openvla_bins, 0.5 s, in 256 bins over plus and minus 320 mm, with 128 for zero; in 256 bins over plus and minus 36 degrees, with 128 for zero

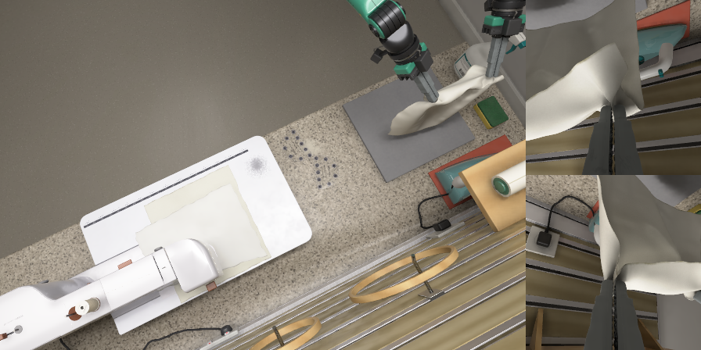R 424 -199 938, 64 56 52, 57 -80 16, 2. L 595 -267 972, 8 86 51, 99 -10 2, 2. Base. Camera 1944, 0 -21 -98

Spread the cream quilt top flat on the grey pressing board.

138 161 122 133 120 128 8 136 160 125 132 128 128 14 128 128 128
